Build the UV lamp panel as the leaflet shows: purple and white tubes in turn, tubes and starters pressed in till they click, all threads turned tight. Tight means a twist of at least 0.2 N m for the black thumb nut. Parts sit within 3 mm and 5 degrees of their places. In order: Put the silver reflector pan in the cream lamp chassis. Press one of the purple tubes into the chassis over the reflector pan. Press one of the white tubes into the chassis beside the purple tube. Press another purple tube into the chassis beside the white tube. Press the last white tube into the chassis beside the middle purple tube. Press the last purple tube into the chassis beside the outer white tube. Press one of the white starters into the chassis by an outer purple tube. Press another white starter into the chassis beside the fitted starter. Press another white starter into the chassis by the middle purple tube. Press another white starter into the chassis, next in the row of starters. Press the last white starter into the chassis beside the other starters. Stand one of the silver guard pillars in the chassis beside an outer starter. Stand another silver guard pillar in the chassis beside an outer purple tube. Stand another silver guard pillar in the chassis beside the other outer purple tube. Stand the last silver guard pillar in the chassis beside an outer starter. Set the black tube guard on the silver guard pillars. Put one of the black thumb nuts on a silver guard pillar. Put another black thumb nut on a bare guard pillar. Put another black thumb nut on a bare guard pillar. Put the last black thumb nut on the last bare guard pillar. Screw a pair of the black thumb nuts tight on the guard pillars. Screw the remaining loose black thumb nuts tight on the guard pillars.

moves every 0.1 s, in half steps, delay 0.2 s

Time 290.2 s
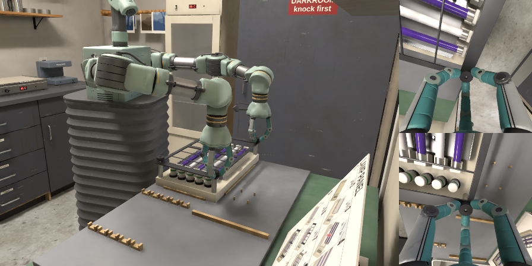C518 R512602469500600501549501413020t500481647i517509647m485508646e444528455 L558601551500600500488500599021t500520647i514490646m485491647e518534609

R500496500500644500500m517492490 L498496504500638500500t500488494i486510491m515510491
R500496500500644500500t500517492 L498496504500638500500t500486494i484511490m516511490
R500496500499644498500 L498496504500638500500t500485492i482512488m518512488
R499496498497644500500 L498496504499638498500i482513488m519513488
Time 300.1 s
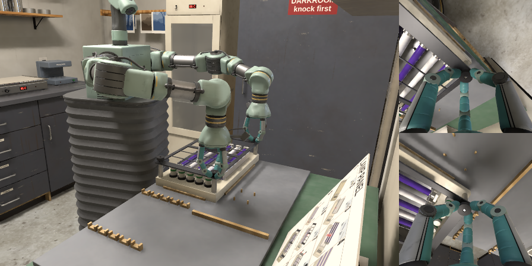C518 R511602469500600500456500410018t500480645i515509646m493511645e443530455 L558602551500600500570500572018t500518646i514491645m487490645e518532609

R498498504500564500500 L498498504498562501500
R498498504500596500500t501528483m524469472 L498498504498592501500
R498498504500620500500 L498498504497612500500
R500498503501628502500t501529483i461485469m524468472 L498498504499618498500
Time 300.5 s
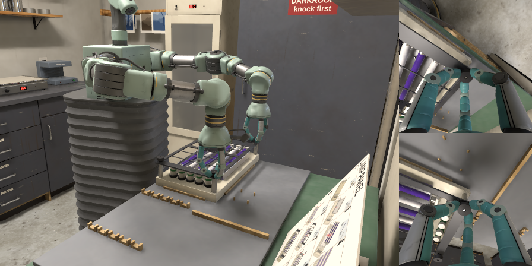C518 R511602469500600500429500429018t500479645i517506646m493511645e443531454 L558602551499600500588500547018t500518646i514491645m487490645e518532608

R500498503501608502500 L498498504499600498500i469524471m529523474
R500498500500580500500t501529483i465484471m524468471 L497498503500574500500
R500498500499554498500 L497498503500552500500
R500498500499546498500t501530483i467484473m526469470 L498498501500544500500
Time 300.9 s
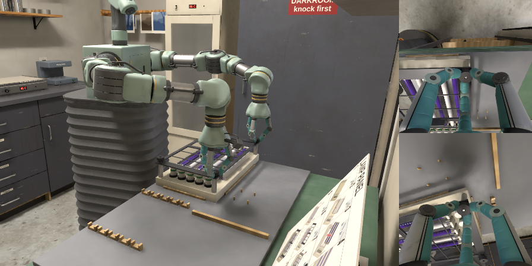C518 R511602470500600501401500488017t500479645i512508645m491509646e443534454 L558602551500600500599500487018t500518646i514491645m487490645e518531609

R501498502500544500500 L498498501500542500500
R501498502500546500500t501530482i470483474m528470470 L498496501500544500500
R503498500498566501500 L498496501500564500500
R502498499497594500500t501531482i472482476 L498498501500590500500m528523475
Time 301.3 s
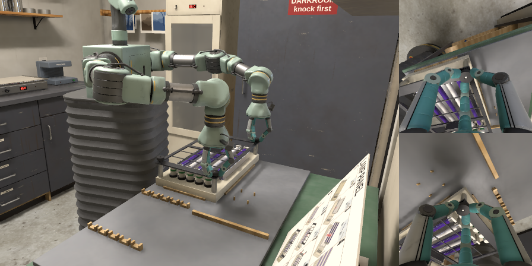C518 R511602470500600501401500517017t500478646i510509645m488507646e442535454 L558602551500600500593500462018t500518646i514491645m487490645e518531608

R502498499497602500500 L498498501498598501500
R500498497499590498500 L498496501500588500500
R500498497497574500500 L498496501500574500500i470525472
R499498496497568500500 L497496500500568500500
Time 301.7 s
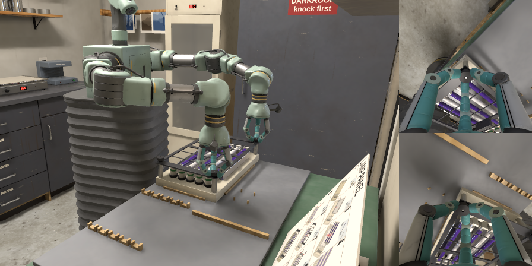C518 R511602471500600501424500566017t500478646i510509645m488508646e442537454 L558602551500600500561500421018t500518646i513490645m486491645e518530608

R499498496497568500500 L496496501500566500500
R498498494497568500500t501531482i473482477 L496496501500566500500
R498498494498566501500 L496496501500568500500
R497498493498566501500 L496496501500568500500
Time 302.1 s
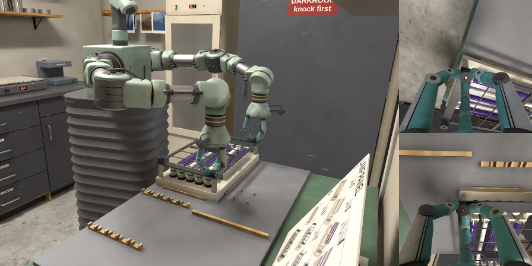C518 R511602471501600500457500590017t500478646i509509645m488508646e442539454 L558602551500600500525500403018t500518646i513490645m486491645e518530608

R497498493500568500500i474482478m528469469 L496496501500568500500
R497498493497568500500 L494496499500566500500i472527472m530520475
R497498500500500500500 L496496501500500500500
R496498501t501532480m527467469
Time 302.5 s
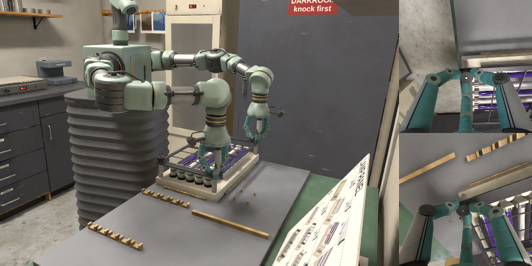C518 R512602471501600501496499600017t500478646i511508645m490509646e442540454 L559602551500600500484500401018t500518646i511490645m484493645e518530608

Rt501531481i474482478m527468470 Lt500469480i474528472
hold
Ri477482479
hold
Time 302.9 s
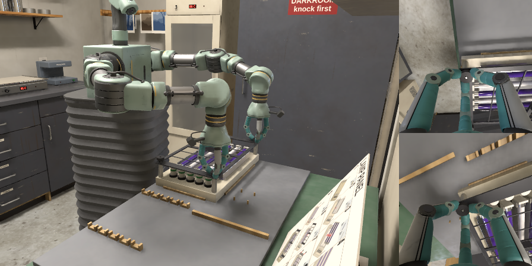C518 R512602471501600501486499599017t500478646i509509645m487507646e442540454 L559602551500600500494500400018t500518646i513491645m486491645e518530608

hold
Ri478481480 Le499524496
Lm529521476
Le502538499
Le499534498
Ri479481481m529471470e509502505 L496496501500500500500e499538498
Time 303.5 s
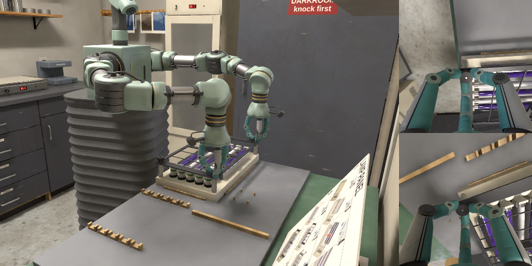C518 R512602471500600501486499599017t500477646i509508645m487506646e442540454 L559602551500600500494500400018t500518646i513491645m486491645e518533609

R496498498500512500500 L496496501500512500500e496526493
R496498498500528500500 L496496501500528500500
R496498498500546500500 L496496501500544500500i473528472m528521476
R496498498498558501500i480481482 L494496502500556500500
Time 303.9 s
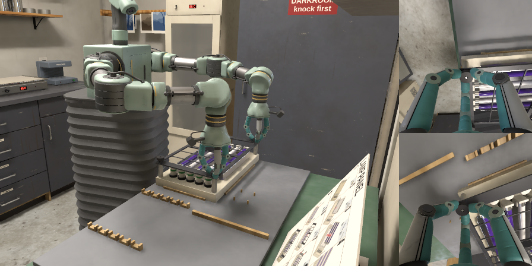C518 R512602471501600501492499600017t500477646i510508645m488507646e442541454 L559602551500600500487500401018t500518646i513491645m485492645e519537610

R496498498498564501500 L494496502500564500500
R493498498498566501500 L493496501500566500500i475529473m530518477
R493498498498556501500 L493496501500556500500
R492498499500542500500 L491496502500542500500
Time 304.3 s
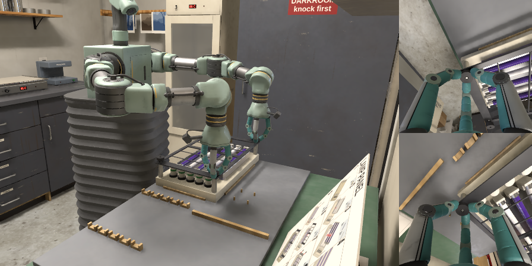C518 R512602471501600500533499595017t500477646i511507645m488507646e442542454 L559602551500600500449500414019t500519646i512490645m484493645e519536610

R490498498501530502500 L493496503500530500500
R496496501500494500500t500533480i479482483m527469470 L495496504500494500500i477531473m531516477
hold
L493496503
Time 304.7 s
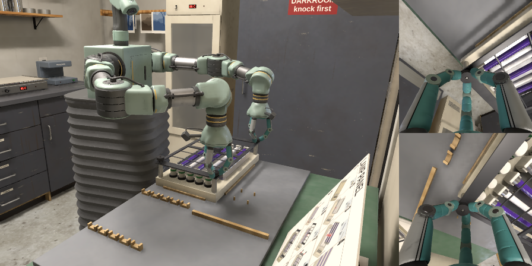C518 R513602471501600501545499589017t500478646i512507645m489508646e442543454 L559602551500600500438499421019t500519646i511490645m483494646e519536610

R494496502
hold
R497496503500500500500 Lt499468480i478532473m531515477
Ri480482484
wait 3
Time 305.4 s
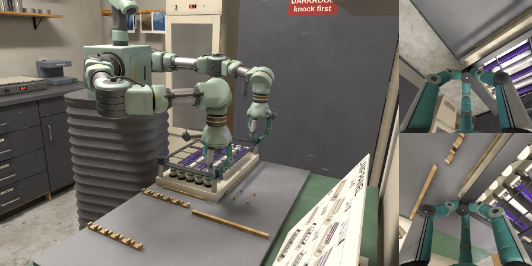C518 R513602471501600500539499592017t500477646i511507645m489507646e442543454 L559602551500600500444500417018t500519646i512491645m484493646e518536610

Ri481481484m527470470
Lt499468480i479533473m531515478
hold
Rt500530482i481486486m528473472
R497496503500496500500t500515494i492492495m514489491
R497496503500488500500t500499500i501500500m500500501
R497496503500454500500t500498500i502501500m498500500
R497498503500410500500t500497500i503501500m497501500
R497498503500376500500t500497500i503501500m497502500
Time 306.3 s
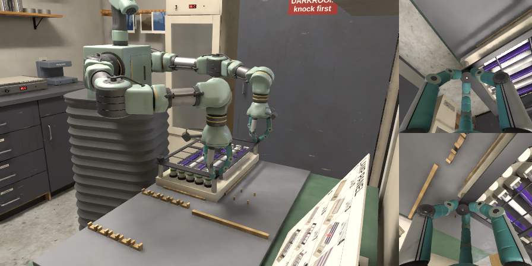C518 R512602471501600501525499597022t500474646i513509646m487508647e442542454 L559602551500600500444499417019t500519646i512491645m484493646e518536610

R497498503500362500500t500496500i509504500m491506500
R497498503500358500500i511504500m490507500 Lt499468479m531514477
R498498501499356498500t500499500i511503500m489506500
R500496503499356498500t500503500i509503501m492505500
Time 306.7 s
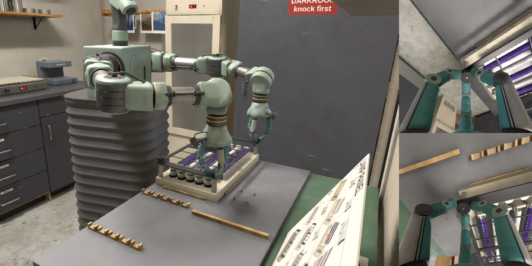C518 R512602471500600501454499589033t500471647i519512646m481511646e443539454 L559602551500600500444499417019t500519646i512491645m484493646e518536610

R500496503500358500500m497502500
R498496501500392500500t500503500m502499500
R497496503500440500500i498499500
Ri496499500
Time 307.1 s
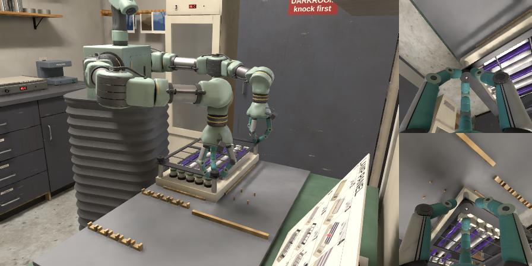C518 R513602471499600501403499525042t500474646i527514646m475515646e444536455 L559602551499600500444500417018t500519646i514492645m486491645e518536610

hold
Ri497499500
Rt500501500i499500500
Rt500505500i496498500m503498500
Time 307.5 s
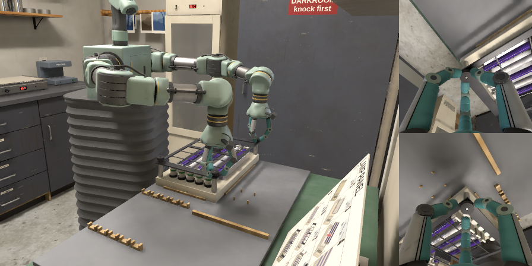C518 R512602471499600501401499517037t500474646i523513646m477514646e444536455 L559602551500600500444500417018t500519646i514492645m486491645e518536610

L495496504t499468479i476531473m529517478
R500496503500502500500t500505500i496498500 L495496504500504500500
R500496503500504500500t500505500i501500500m503498500
R500496503500506500500t500505500m503498501 L497496503500508500500
R498498504500508500500t500505500m503498501 L497496503499510498500
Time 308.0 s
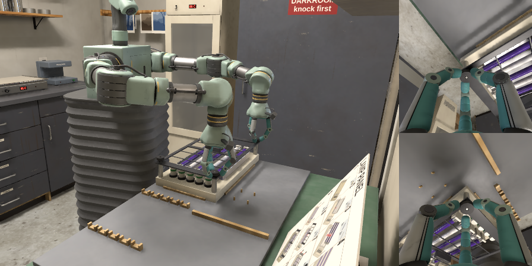C518 R512602471499600501402499518030t500479646i521513647m480512646e444536455 L559602551499600500443499418018t500519646i514492645m486491645e519536610

R497498503500514500500t500499500m504498500 L495496504499516498500
R497498503500522500500m505497500 L495496504500522500500
R497498503500536500500m505497500 L495496504500524500500
R497496503499550498500m504497500 L497496503500520500500
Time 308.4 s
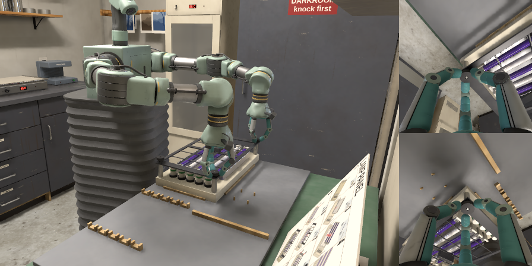C518 R513602471499600501403499524027t500481647i523513647m483510647e444536455 L559602551500600499439499421018t500519646i514492645m486491645e519536610

R497496503499562498500m505497500 L495496504500516500500t499468480i477531474m528517479
R497496503500566500500m505497500 L495496504500514500500t499468479
R497496503500568500500m505497500 L495496504502512499500
R497498503500568500500t500507497i491496497m508495495 L495496504500512500500
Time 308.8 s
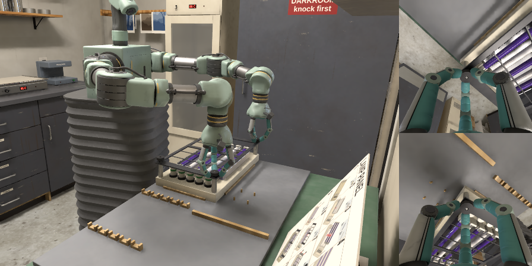C518 R513602471500600501415500552024t500479647i523513647m488507647e443537455 L559602551499600499430499428019t500519646i514492645m486492645e519535610

R497496503500568500500t500516492i478491490m518489487 L495496504500512500500
R497498503500568500500t500525487i465487481m527483477 L495496504500514500500
R497496503500568500500t500530482i456486472m531479470 L495496504500514500500
R495496504500488500500t500530481i453491470m530475468 L494496505500498500500
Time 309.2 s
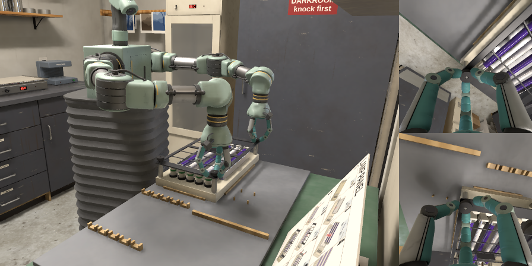C518 R513602471501600501443499582024t500480646i528507647m492508647e443539455 L559602551499600499426499433019t500519646i514492645m485493645e518535610

Ri455500473m527471469
R489492506t501526483i454502474m525469469 Lt499468478i482503490m532522473
Rt501526483i455501473 Lt499472482i474496485m531525472
Rt501527483i455502473m527470468
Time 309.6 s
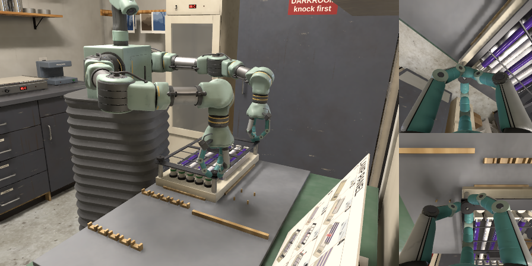C518 R513602471501600501443500582019t500484645i525500645m494510645e444539455 L558602551498600500426499433017t500516644i510514637m487489645e519535610

R498496504500500500500t501527483i454503473
Rt501526483i454504473m527469468
Rt501526484i453505473m526468468
Rt501526484i453506473m526467468 Lt499473482i475496486m530527471
R500498503t502526484i452507472m525467467
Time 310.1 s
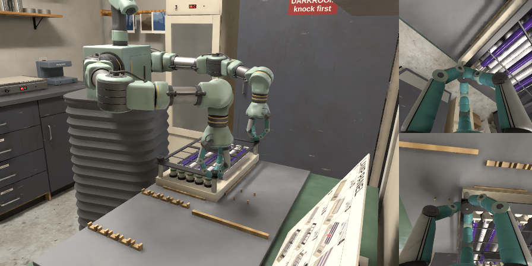C518 R513602471501600501442500582019t500484645i525500645m494510645e444539455 L558601551498600500426499433016t500515644i509512637m487489645e518535610

Rt502526484i452508472m525466467
Rt502525484m525465467
Rt502525484m524464467
Rt502523486i454505474m525467468
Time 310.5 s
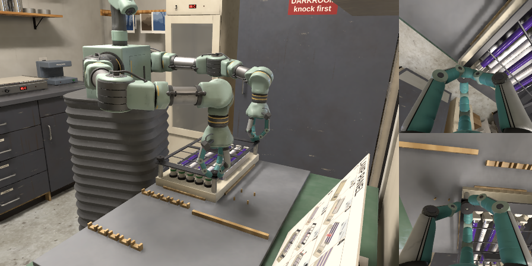C518 R513602471501600501442500582019t500484645i525500645m494510645e444539455 L558601551499600499426499433016t500515644i509512637m487489645e518535610

R497496503500498500500t501511495i473498488m513482489 Lt499474483i474496485
R494492505500492500500t500499500i500500501m500500501
R492492506500462500500t500498500i502501500m499501500
R494492505502426499500t500498499i503501500m498502499
R497494503500396500500t500498499i503502499m498503499 Lm530528471
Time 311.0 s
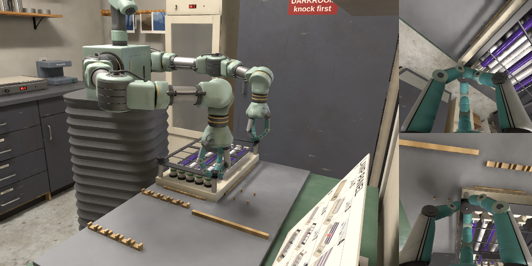C518 R513602471500600501436500577023t500480646i526501646m492510647e444539455 L558601551498600499426498433016t500515644i509512637m486489645e518535610

R498494501500386500500t500495499i504506500m489505499
R500496503500412500500t500494501i501510501m486504500
R500496503500450500500t500496501i497509501m488502500
Ri494506501m494500501
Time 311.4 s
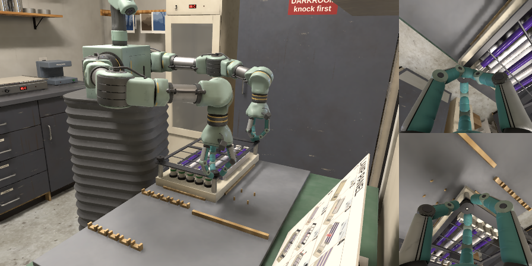C518 R513602471500600501403499525034t500476645i529506646m484514646e444536455 L558601551498600499425498433016t500515644i509512637m486489645e518535610

Ri494503501
R498498504
Ri498501500m500499500 Lt500474484i473496484m529529470
Rt500504500i497499499m504497500
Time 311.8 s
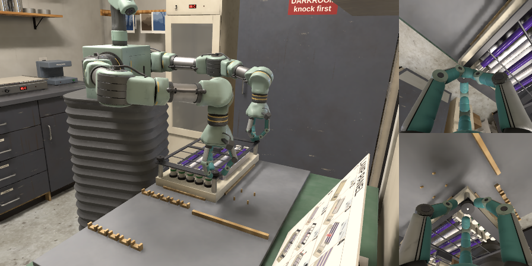C518 R513601471500600501402499518037t500474646i524513647m477514646e444536455 L558601551498600499425498433016t500515644i509512637m486489645e518535610

Ri499500499 L506498508
R500496503500502500500i499500500 L506498508499500498500
R500496503500504500500t500504500m504497500 L506498508499502498500
R500496503500506500500t500504500m504497500 L505498509500506497500
R500498503500510500500m504498500 L505498509502508499500
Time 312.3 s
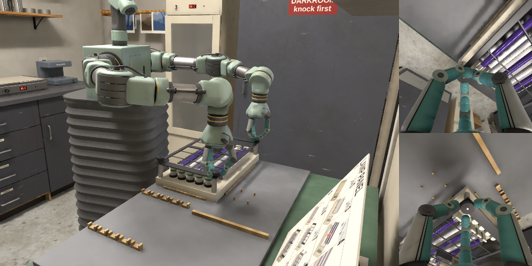C518 R513602471500600501402499519031t500478646i523513647m481511646e444536455 L558601551499600499425498434016t500515645i509513637m486490645e519536610

R500498503500516500500t500504501m504498500 L505498509502514499500
R500498503500522500500t500504501m504498500 L505498509500520500500
R498496504500536500500t500499500m504497500 L505498509500522500500
R497498503500550500500m504497500 L505498509500518500500i473496483m530526472
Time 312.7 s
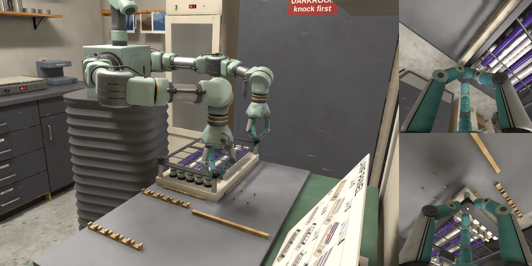C518 R513602471500600501403499526025t500482647i523513647m485509647e444536455 L558601551499600499421499439016t500516645i509512637m485491646e518535610

R497498503500562500500m505497500 L505498509502514499500m531526471
R498498501500566500500m505497500 L505498509500514497500
R500496503500568500500t500509497i490494496m509495495 L505498509500514497500t499474484i473497482m532525470
R498498501498568501500t500516493i481489491m517490488 L505498509500514497500
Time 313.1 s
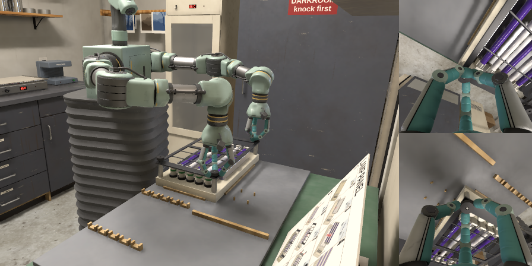C518 R513602471500600502416499554023t500480647i523513647m489506647e444538455 L558601551498600499414498448016t500516645i509512637m484493646e518535609

R498498501498568501500t500523488i474485485m524485480 L505498509502514499500
R497496503500568500500t500525485i471484481m526483477 L505498509502514499500i475498485m533522469
R496496501500568500500t500528483i469483478m526481475 L506498508500514497500t500473482m531520473
R493496501500568500500t500530480i467480475m527479472 L506498508500512497500m530519474
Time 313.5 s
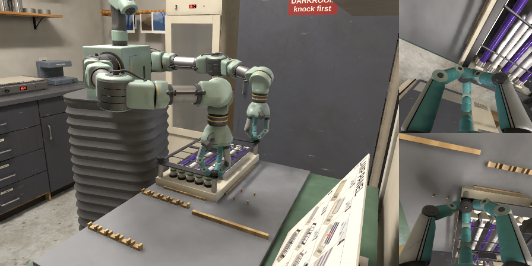C518 R513602472501600501444500583017t500482646i519511646m494506645e444540455 L558601551498600499410498457015t500515645i509512637m484496645e518535610

R491496502501558502500t500531480 L506498508500510497500
R490494503501542502500t500530481 L508498509500506497500m531517475
R490494503501530502500i469479476m526479473 L506498508500504497500t500473483i473500484m532517475
R497496503500494500500 L495496504500498500500m533516475
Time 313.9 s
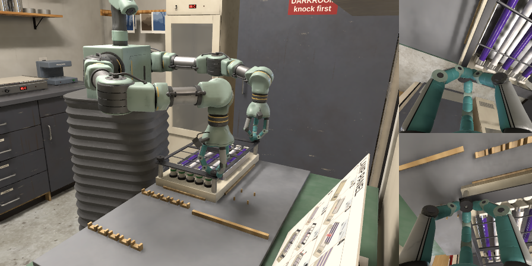C518 R514602471502600501481500598015t500482646i517511645m495506644e444541455 L558601551498600500407498464015t500515645i509511637m484498645e519534610

hold
Rm525478474 Li473501483m533515474
Li473503480
Ri471477476m525478474 Lt500478485m532518473
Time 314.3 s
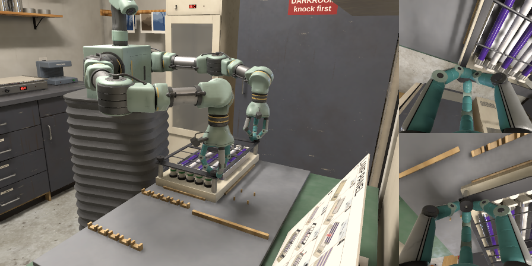C518 R514602471502600500479500598014t500482646i517512645m495505644e444541455 L557601551497600499407497464010t500511644i508510638m486495645e519534610

Rt500522488i478484485m519485483
R497492503t500507497i493495497m506495496 Li474501483m533517473
R497486503t500499500i500501500m499500500 Lt500477484m532517474
R497480503500500500500t500498500i502501500m498501500
R497474503t500498499i502502499m498501499
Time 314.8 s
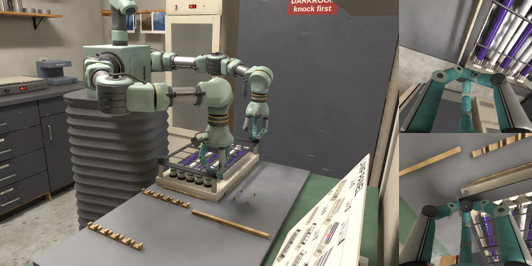C518 R514602471502600500479500598017t500480647i518512645m493506645e444541455 L557601551497600499407497464010t500511644i509510638m486494645e519534610

R497470503t500497499i504502500m496502499
R498472501t500494500i506502501m487507501
Rt500496501i504500502m487506502
R501490502i501499501
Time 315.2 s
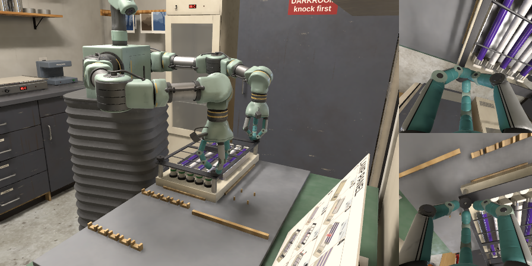C518 R514597471502600500479500598026t500476646i521514645m489508645e444539455 L557601551497600499407497464010t500511643i509509638m486494645e518534610

Rm494502501
Ri499499500
hold
hold
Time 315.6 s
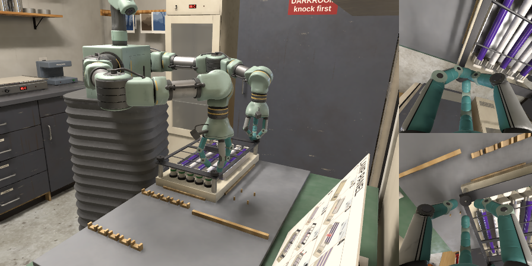C518 R514596471502600500479500598036t500474647i523513646m478513647e444538455 L557601551497600499407497464010t500511643i509509638m486494645e518534610

hold
hold
R501498502
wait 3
R500498503500452500500
R500496503500402500500
